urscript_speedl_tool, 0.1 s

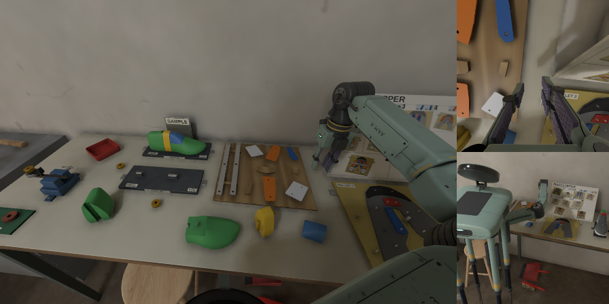R 321 420 445, 0 100 0, 100 0 2, 33. Base. Camera 490, 0 63 77, 100 0 0

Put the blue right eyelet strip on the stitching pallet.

speedl(in_tool([0.220, -0.106, -0.006, 0.03, 0.06, -0.12]), a=5)
rq_move(186)
set_base([0.000, 0.000, 0.00])
